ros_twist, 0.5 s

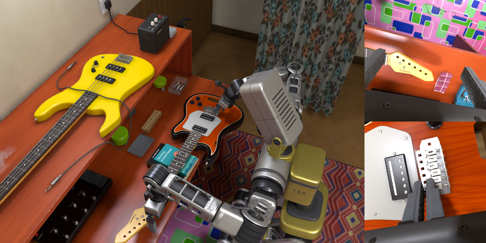R 403 -323 89, 48 2 -88, -5 -100 -5, 5. L 340 416 321, 0 0 -100, 0 100 0, 110. Base. Camera 28 902 1368, 29 -62 -73, -92 -39 -3

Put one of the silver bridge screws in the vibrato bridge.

right_twist: {linear: {x: 0.001, y: 0.001, z: -0.011}, angular: {x: 0.00, y: 0.00, z: 0.00}}
right_gripper: {position: 0.000}
left_twist: {linear: {x: 0.000, y: 0.000, z: 0.000}, angular: {x: 0.00, y: 0.00, z: 0.00}}
left_gripper: {position: 0.110}
cmd_vel: {linear: {x: 0.000, y: 0.000}, angular: {z: 0.000}}
